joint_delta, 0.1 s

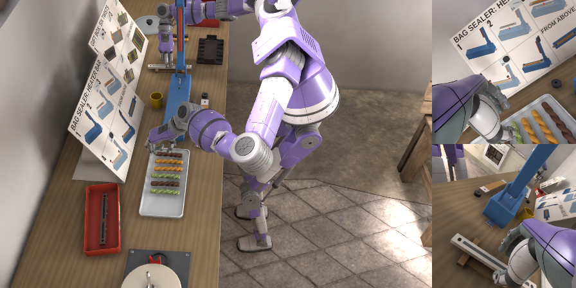R joints 48 46 -20 53 86 -90 -108, 427 -393 803, 0 0 -100, -1 100 0, 34, tips 15 23 124, 23 71 125, 6 72 125, -10 40 66. L joints 61 66 -71 125 25 -61 67, 424 218 883, 0 0 -100, -100 6 0, 32, tips 15 -23 124, 24 -70 125, 6 -70 125, -10 -40 66. Torso joints 483. Base. Camera 305 1246 2032, -5 -68 -74, -100 3 4

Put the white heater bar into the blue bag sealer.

R505488495471491511479501t500500500i500500500m500500500r500500500 L500500500500500500500501t500500500r500500500 B500500500
